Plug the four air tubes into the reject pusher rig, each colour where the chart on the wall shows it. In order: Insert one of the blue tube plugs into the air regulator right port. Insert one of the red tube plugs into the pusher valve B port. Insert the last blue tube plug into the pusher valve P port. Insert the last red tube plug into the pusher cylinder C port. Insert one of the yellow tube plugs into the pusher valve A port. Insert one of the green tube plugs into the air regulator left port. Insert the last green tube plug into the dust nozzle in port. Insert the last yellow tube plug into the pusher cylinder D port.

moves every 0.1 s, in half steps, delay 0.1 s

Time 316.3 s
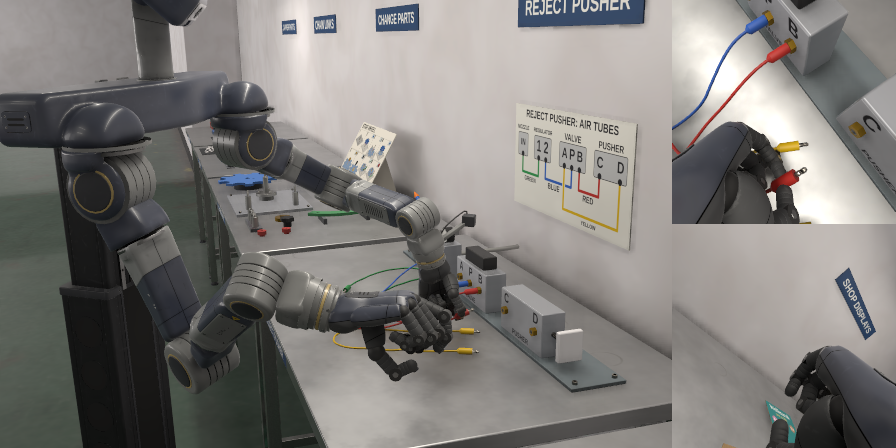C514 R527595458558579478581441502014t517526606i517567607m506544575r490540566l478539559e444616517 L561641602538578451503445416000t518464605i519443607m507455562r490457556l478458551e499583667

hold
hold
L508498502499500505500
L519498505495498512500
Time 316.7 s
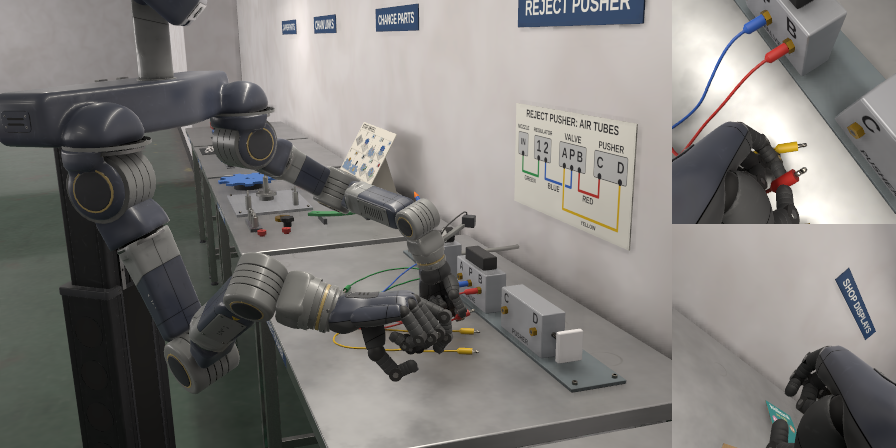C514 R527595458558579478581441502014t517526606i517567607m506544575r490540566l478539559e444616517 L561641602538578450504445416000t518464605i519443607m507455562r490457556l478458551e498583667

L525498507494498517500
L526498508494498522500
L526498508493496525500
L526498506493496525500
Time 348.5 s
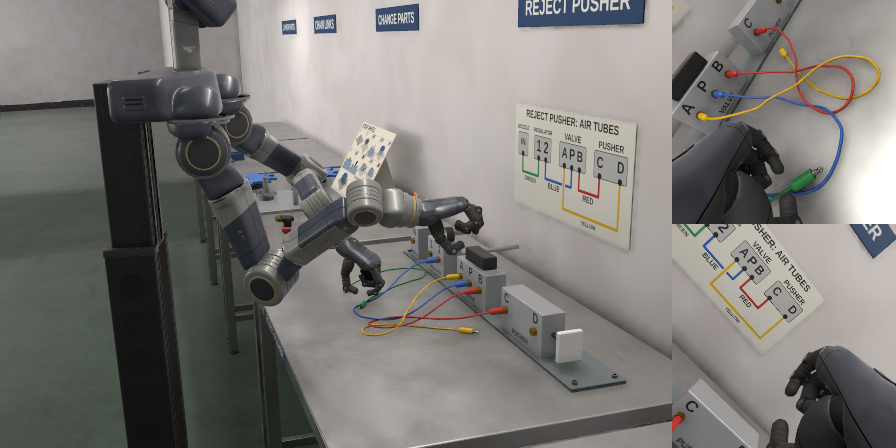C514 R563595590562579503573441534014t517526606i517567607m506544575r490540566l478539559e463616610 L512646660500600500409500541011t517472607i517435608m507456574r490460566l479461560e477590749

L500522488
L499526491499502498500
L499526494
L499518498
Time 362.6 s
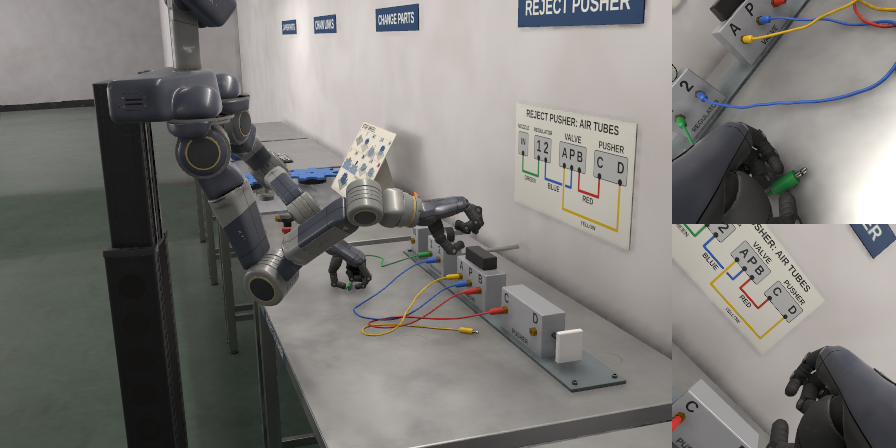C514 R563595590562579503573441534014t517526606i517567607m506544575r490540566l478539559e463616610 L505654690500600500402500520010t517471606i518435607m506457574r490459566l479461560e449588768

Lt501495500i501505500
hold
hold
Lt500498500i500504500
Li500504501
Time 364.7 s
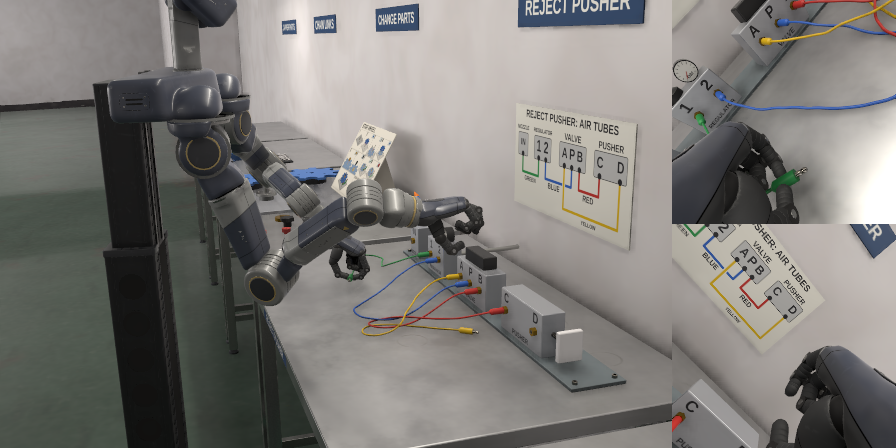C514 R563595590562579503573441534014t517526606i517567607m506544575r490540566l478539559e463616610 L505647693502600498401502511000t518463605i519443607m506456564r490459557l479460552e447587769

L513466550482446492500m500499499r500499499l500499499
L512472553480444493500
L515476554479446496500
L516480556478446499500
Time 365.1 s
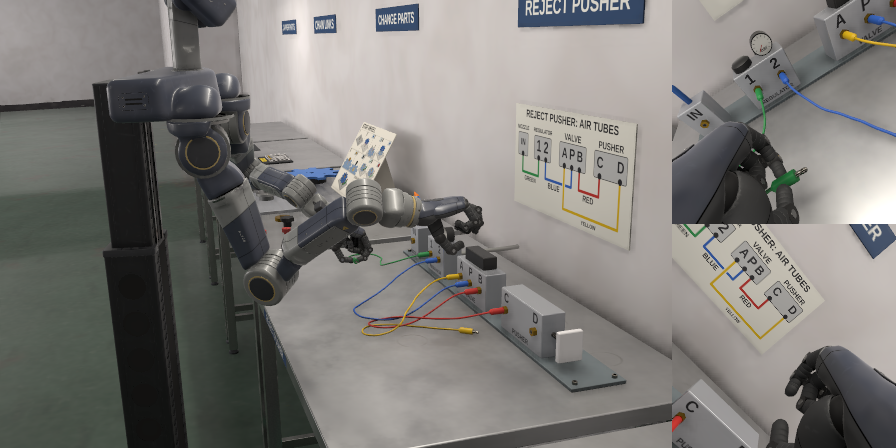C514 R563595590562579503573441534014t517526606i517567607m506544575r490540566l478539559e463616610 L509639705512598485406506465000t518463605i519443607m506455562r490458556l478458551e430593767

L516486556477446500500
L517490557475446501500e474526475
L518492556473446502500
L520494555472448504500
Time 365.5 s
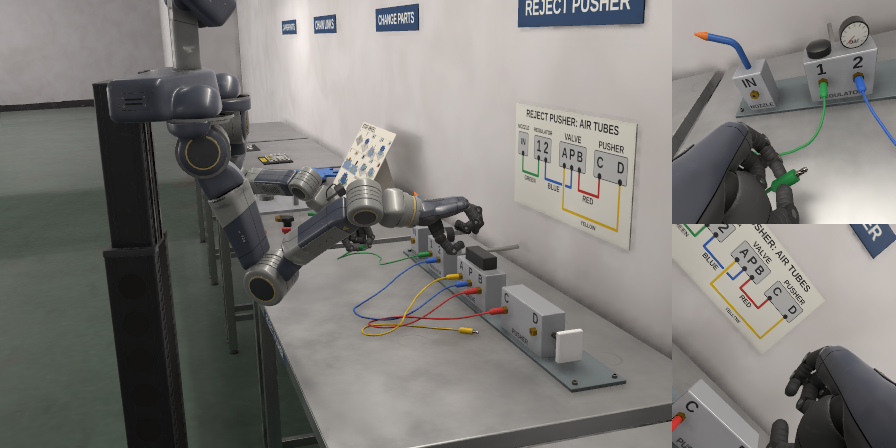C514 R563595590562579503573441534014t517526606i517567607m506544575r490540566l478539559e463616610 L513636715520595474425497433000t518463605i519443607m506455562r490457556l478458550e424597763

L519498554472448507500
L521500553470448508500
L523504549468450509500e521526472
L524510546468452509500e530518480
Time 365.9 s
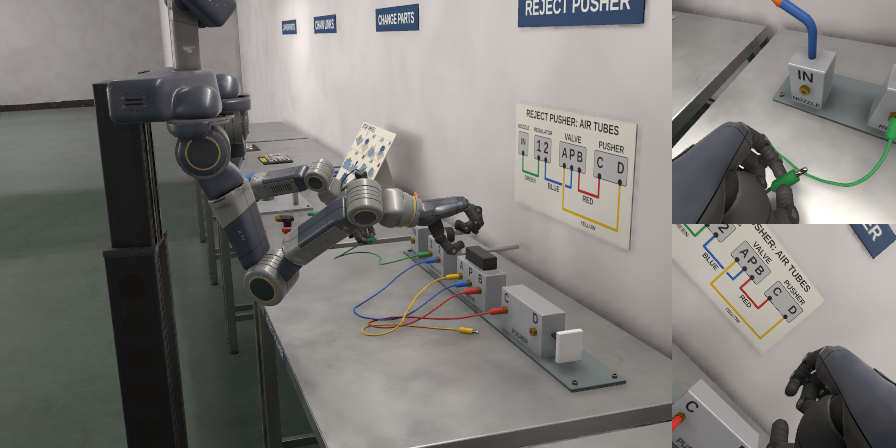C514 R563595590562579503573441534014t517526606i517567607m506544575r490540566l478539559e463616610 L518635727528589463459476412000t518463605i519443607m506455562r490457556l478458550e424605755

L524516542469456511500e533512486
L523518533473462509500e534508492
L521518520479470507500e530504496
L515516510485478506500
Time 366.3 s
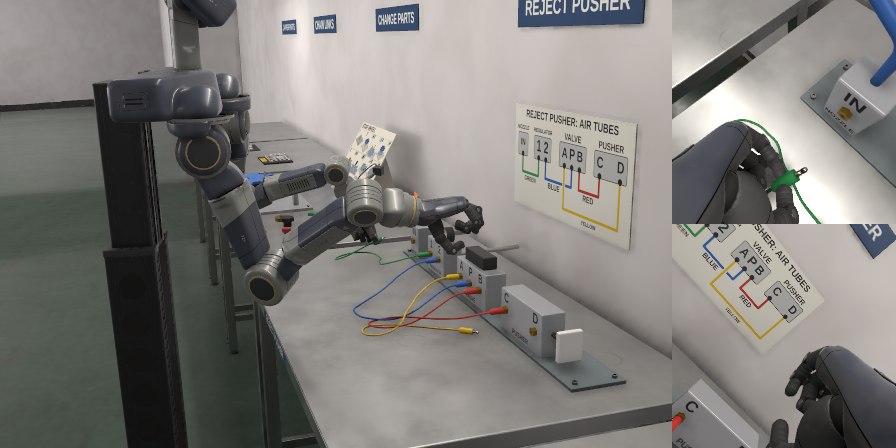C514 R563595590562579503573441534014t517526606i517567607m506544575r490540566l478539559e463616610 L525639737536580453495451413000t518463605i519443607m506455562r490457556l478458550e432608751

L509510504490488503500
hold
L498498501500498500500
hold
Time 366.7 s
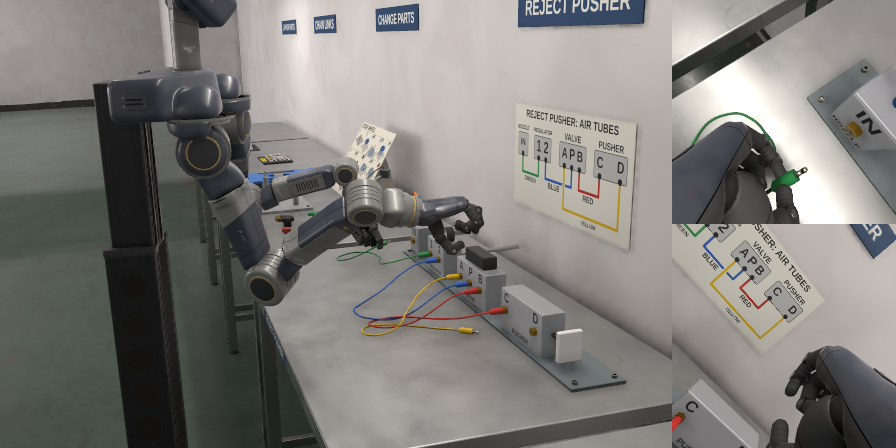C514 R563595590562579503573441534014t517526606i517567607m506544575r490540566l478539559e463616610 L527641737538578451503446416000t518463605i519443607m506455562r490457556l478458550e434608751

hold
L511500503498500508500
L525500507494498517500
L533498509492498526500
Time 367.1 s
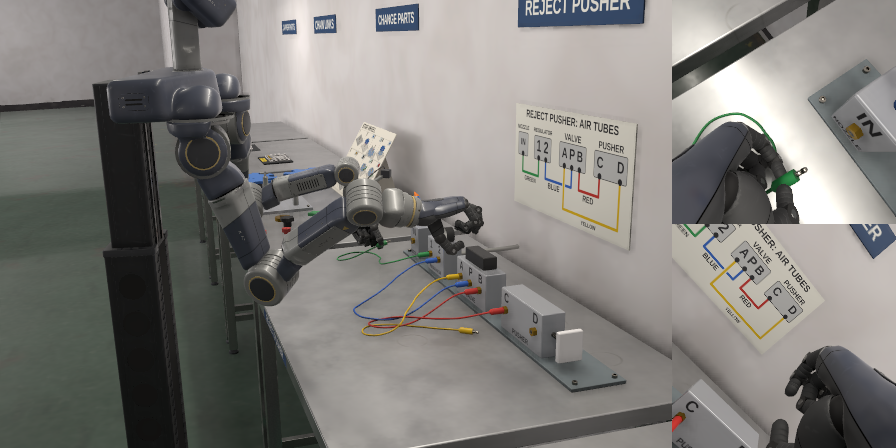C514 R563595590562579503573441534014t517526606i517567607m506544575r490540566l478539559e463616610 L529641738535579450506445417000t518463605i519443607m506455562r490457556l478458550e440606753

L535498510492496530500t504478487i505523481
L534496508491496528500
L532496507492496523500
L524496505498498513500
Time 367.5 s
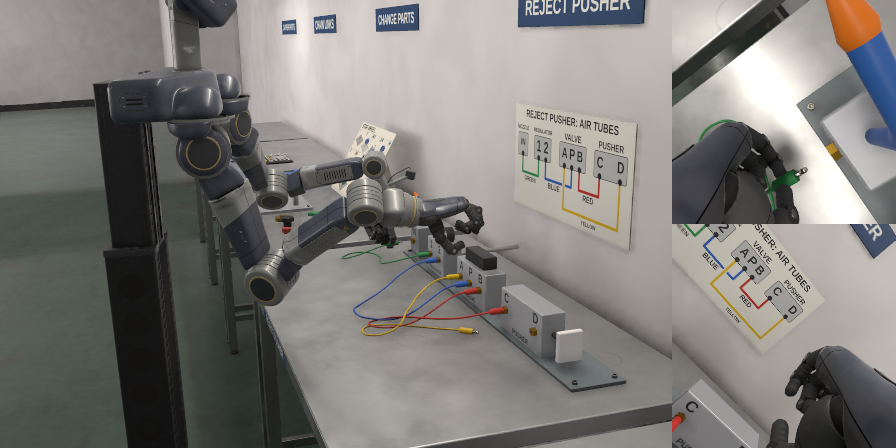C514 R564595590562579503573441534014t517526606i517567607m506544575r490540566l478539559e463616610 L536641740521582446519442421000t518463605i519443607m506455562r490457556l478458550e454599757

L518498503
L514498504e515486503
L509498504e512488505
L504500502
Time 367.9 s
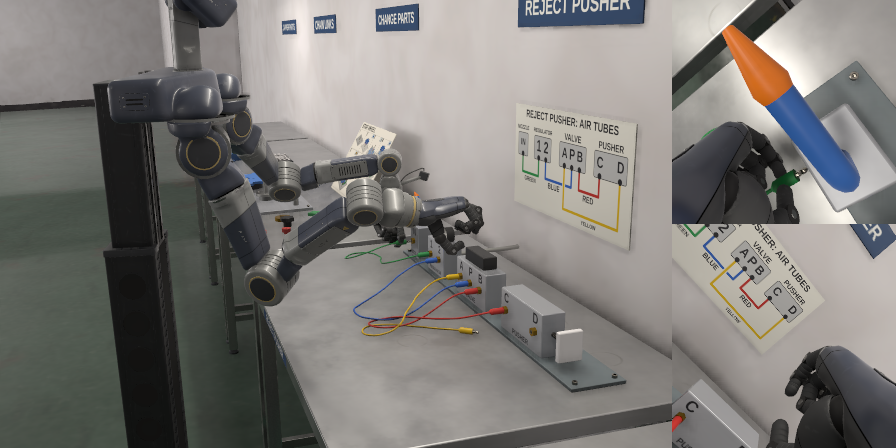C514 R563595590562579503573441534014t517526606i517567607m506544575r490540566l478539559e463616610 L541641741516582445523443421000t518464605i519443607m506455562r490457556l478458550e461595757

L502504499
hold
L499502498
L502500499498500501500
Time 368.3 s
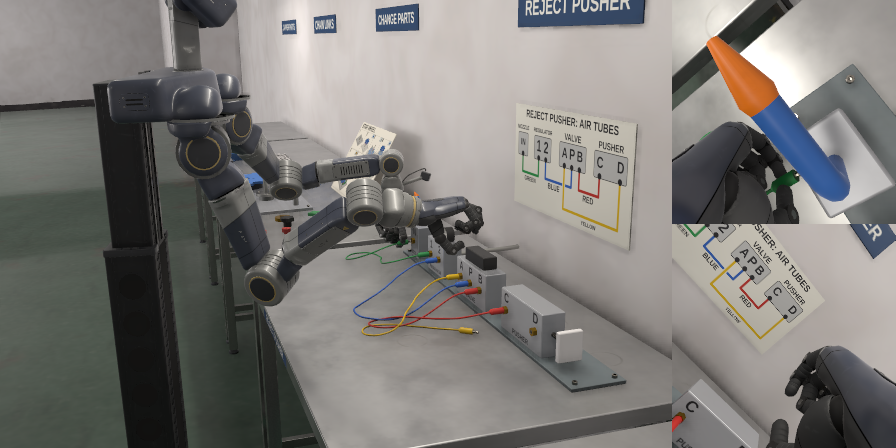C514 R563595590562579503573441534014t517526606i517567607m506544575r490540566l478539559e463616610 L542641741517582445523443421000t517464605i519443607m506455562r490457556l478458550e462594757

L505496501498498501500
L508494502499496503500
L509496499499494505500
L507496500
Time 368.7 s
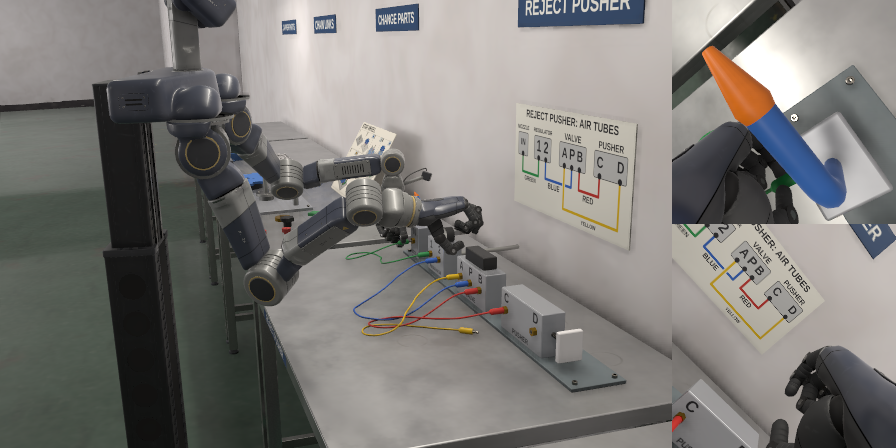C514 R563595590562579503573441534014t517526606i517567607m506544575r490540566l478539559e463616610 L542641742516582445525443422000t516464605i519443607m506455562r490457556l478458550e463593757

hold
hold
L511498503500494504500
L518498503498488508500
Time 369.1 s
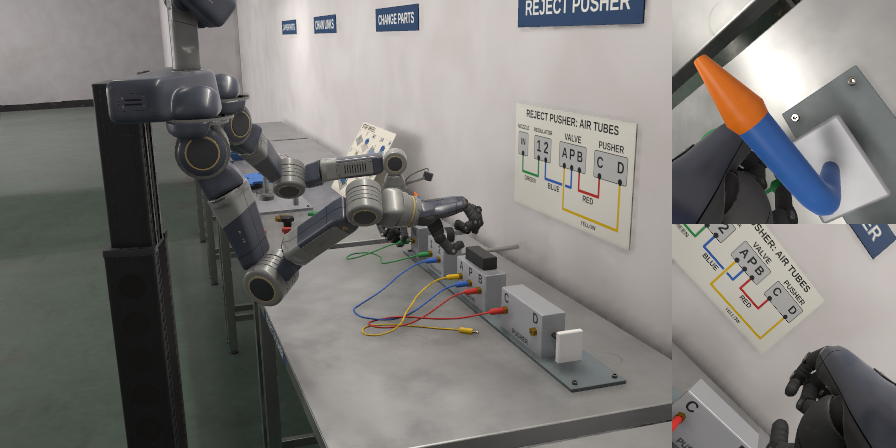C514 R563595590562579503573441534014t517526606i517567607m506544575r490540566l478539559e463616610 L542641742516582445528443423000t516463605i519443607m506455562r490457556l478458550e464593757

L522496506497488511500
L522494506497488511500
L526494506498486508500t507478485i505522483
L529494506500488507500
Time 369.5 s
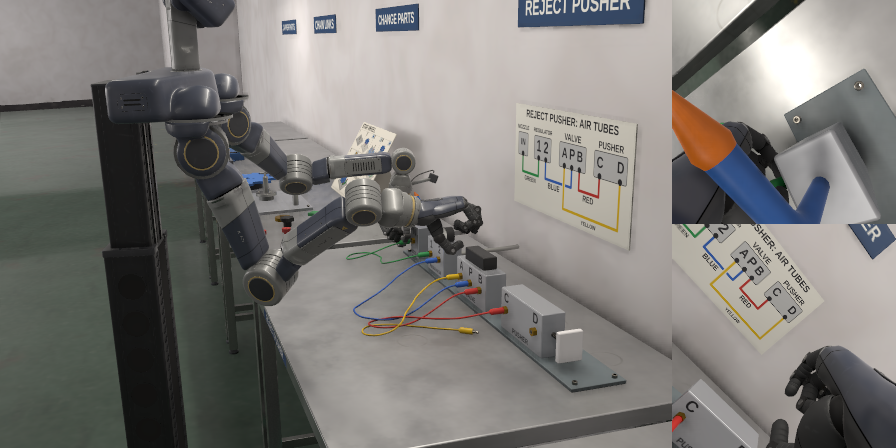C514 R563595590562579503573441534014t517526606i517567607m506544575r490540566l478539559e463616610 L544641742514582444540444427000t513463604i519443607m506455562r490457556l478458550e470590755

L526494506502500499500
L523496503501510490500
L521496504501508490500
hold
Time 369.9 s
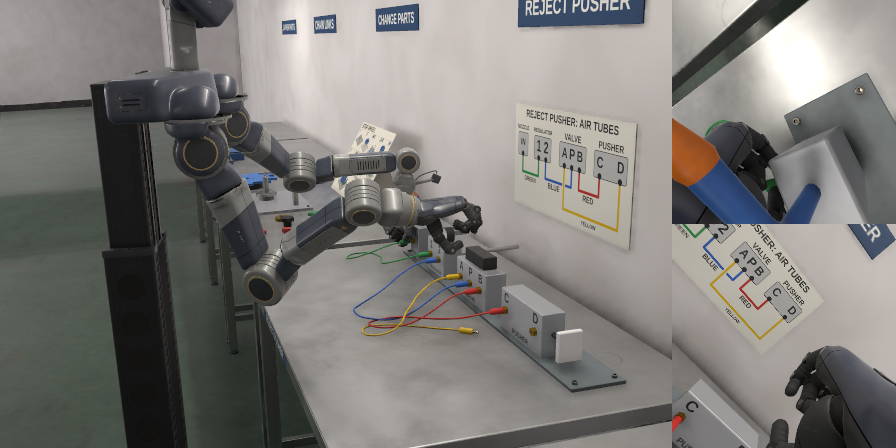C514 R563595590562579503573441534014t517526606i517567607m506544575r490540566l478539559e464616610 L545641742514582444542444428000t509461604i518443607m506455562r490457556l478458550e472589754

hold
hold
L513496502502510492500t506489494i503513492
L504498500504518486500t501500500i500501500
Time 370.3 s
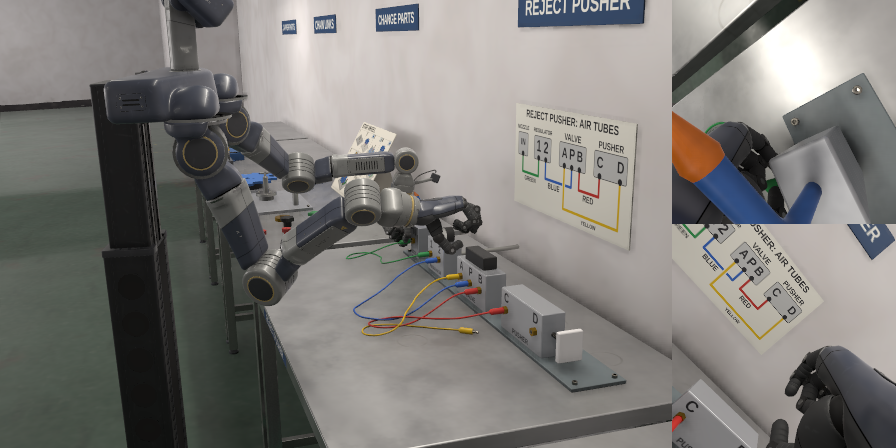C514 R563595590562579503573441534014t517526606i517567607m506544575r490540566l478539559e464616610 L545641742515582445538444427000t509461604i518442608m506455562r490457556l478458550e471590755

L499498498504522486500t500502500i500499500
L491500496503520489500t500502500i500498500
L480500493500512493500t500503500i500498499e474508510
L472500491
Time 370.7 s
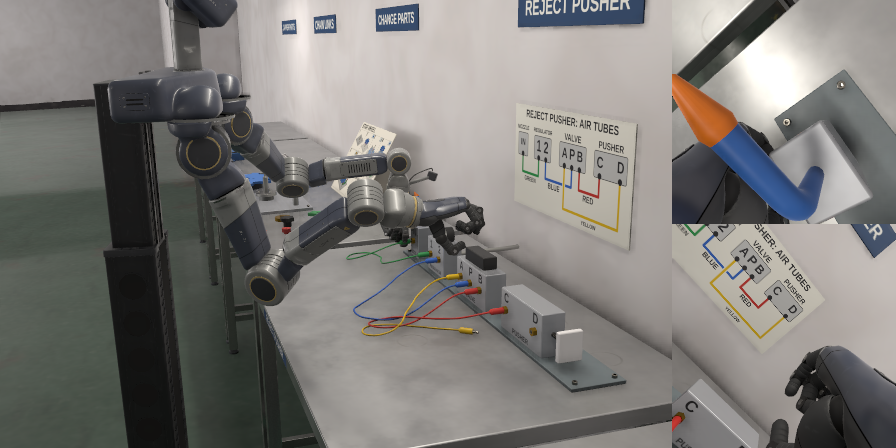C514 R564595590561579503574441534014t517526606i517567607m506544575r490540566l478539559e464616610 L545641742514582445524443422002t509464604i518440608m506455562r490457556l478458550e466592756

L467498491500502500500
L473498493t501501500m500500501
L484498496t505501501m500501505r500502503l500501501
Lt506501501m500501506r500502506l501502505
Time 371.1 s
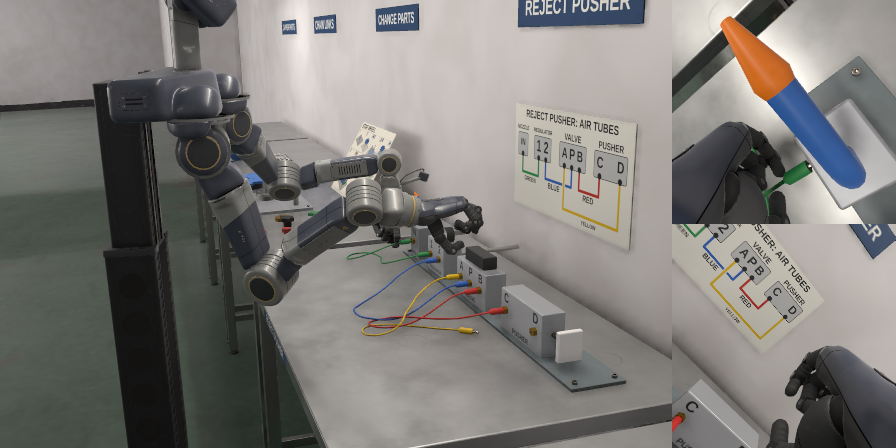C514 R563595590562579503573441534014t517526606i517567607m506544575r490540566l478539559e463616610 L538641741514582444523443422005t510466604i518439607m506455564r490458556l478458551e460595757

Lt506501501m500500506r500501505l500502504
Lt504501501m500500506r500500503l501501506
L499498498t503497501i500504500m500501506r500500505l500501505
L499500498t502496501
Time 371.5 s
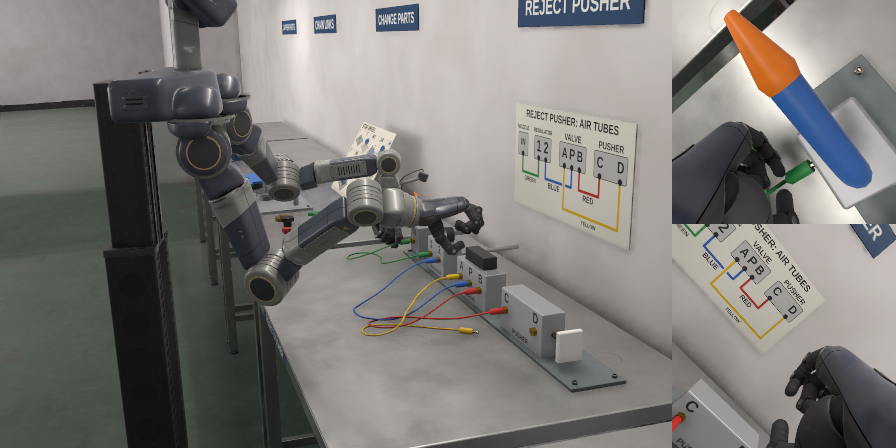C514 R563595590562579503573441534014t517526606i517567607m506544575r490540566l478539559e463616610 L538641741514582444523443422005t516467606i518439608m506456571r490459562l478461556e460595757

Li500505500
Lt500497500i500505500
L496500498i501505500
Li501505500
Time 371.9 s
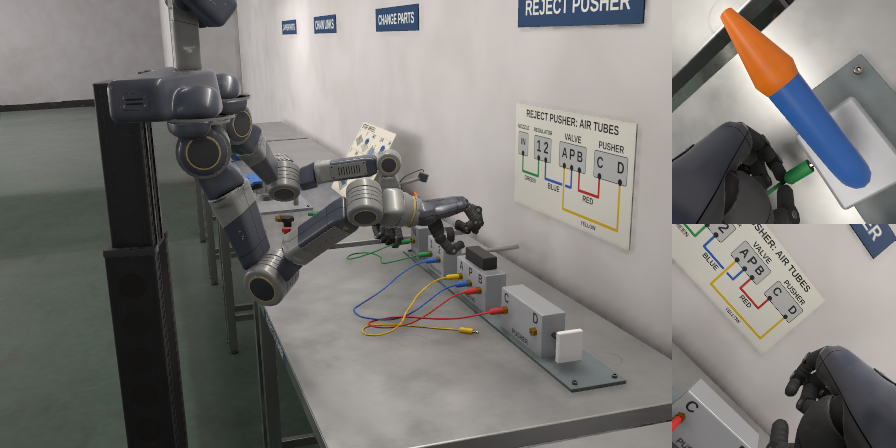C514 R563595590562579503573441534014t517526606i517567607m506544575r490540566l478539559e463616610 L538642740514582444523443422000t517463606i519445608m506457574r490459566l478461559e460595757

L499498498t500498500i501505500
L503496501500498500500t500496500i500505499
L505496501499494503500i500505498
L510496501500490507500t500497499i500501499
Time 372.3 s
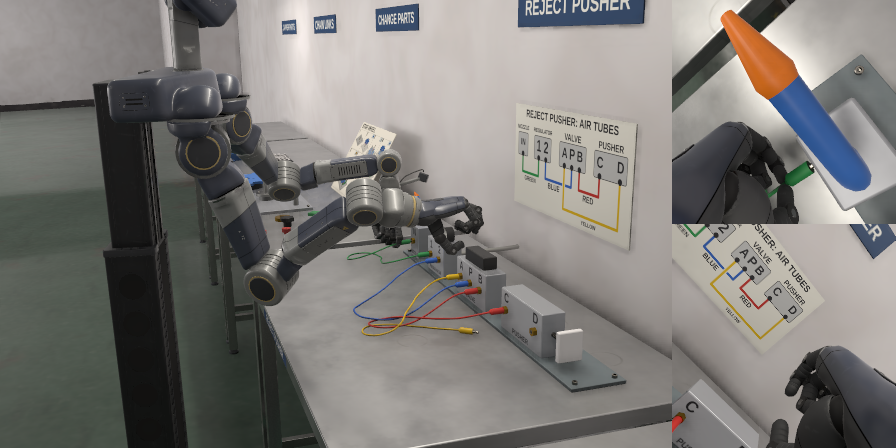C514 R563595590562579503573441534014t517526606i517567607m506544575r490540566l478539559e463616610 L539641741514582444525443422000t517463608i519447609m506457574r490459566l478461559e461595757

L515496503498486508500t501494496i501507495m500500499r500500499
L519496505496484509500t503488493i503512492m500500497r500500497l501499498
L522494506497484511500t504485490i504516489l501499497
L527494507499484510500m500500497r500500497
